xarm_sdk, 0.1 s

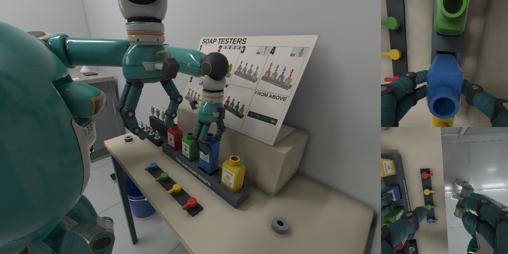R 295 -212 275, -1 0 -100, -95 -30 1, 49, tips 0 -33 145, 12 32 147, -12 32 146. L 476 -124 132, -1 -1 -100, 95 32 -1, 37, tips 0 27 145, 12 -27 146, -12 -27 146. Base. Camera 237 -533 427, 35 83 -44, 92 -39 0
right.set_servo_cartesian([294.6, -211.7, 275.4, 179.7, 0.2, -72.7])
right.set_gripper_position(328)
right.move_thumb(0.0, -33.5, 145.5)
right.move_index(11.5, 32.5, 146.7)
right.move_middle(-11.5, 32.2, 146.4)
left.set_servo_cartesian([475.8, -124.4, 131.5, -179.5, 0.2, 108.9])
left.set_gripper_position(246)
left.move_thumb(0.0, 26.9, 145.2)
left.move_index(11.5, -26.7, 146.2)
left.move_middle(-11.5, -26.8, 146.2)
base.move(0.0, 0.0, 0.0)

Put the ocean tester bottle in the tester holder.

right.set_servo_cartesian([294.5, -211.3, 275.5, 179.7, 0.1, -72.7])
right.set_gripper_position(329)
right.move_thumb(0.0, -33.0, 145.5)
right.move_index(11.5, 32.0, 146.7)
right.move_middle(-11.5, 32.5, 146.4)
left.set_servo_cartesian([476.1, -122.2, 125.5, -179.5, 0.2, 109.0])
left.set_gripper_position(147)
left.move_thumb(0.0, 10.0, 140.3)
left.move_index(11.5, -13.1, 142.7)
left.move_middle(-11.5, -13.2, 142.7)
base.move(0.0, 0.2, 0.0)
